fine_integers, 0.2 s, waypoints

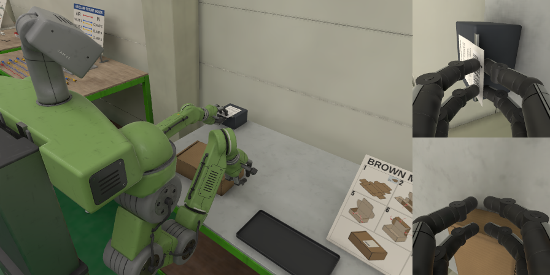R 519 -184 909, 54 0 -84, -84 3 -53, 6, tips 18 -11 146, 18 11 146, -18 11 146, -18 -11 147. L 892 159 877, 91 -7 -40, -40 2 -92, 0, tips 18 6 147, 18 -9 147, -18 -9 147, -18 7 147. Base. Camera -230 -596 1614, 67 51 -54, 61 -79 0
51924,-18450,90877,-18674,19262,-5377,601,1847,-1125,14608,1843,1075,14644,-1842,1067,14635,-1842,-1075,14665,89175,15897,87664,-14659,15707,-10321,0,1841,646,14701,1842,-922,14673,-1842,-921,14729,-1842,700,14671,0,0,0

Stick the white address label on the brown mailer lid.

51924,-18444,90878,-18675,19263,-5377,644,1846,-1188,14624,1842,1144,14666,-1842,1144,14656,-1842,-1164,14687,89229,15897,87637,-14663,15713,-10328,0,1840,-508,14203,1842,842,13920,-1842,940,13877,-1842,-551,14020,12,6,2
